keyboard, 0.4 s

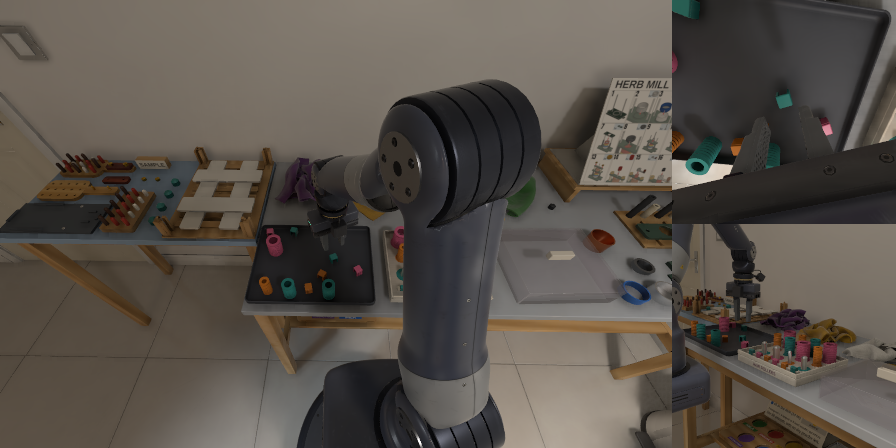R -7 581 421, 0 100 0, 92 0 39, 34. Base. Head 0 50. Camera 1472, 0 77 64, 100 0 0

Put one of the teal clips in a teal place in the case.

> f47
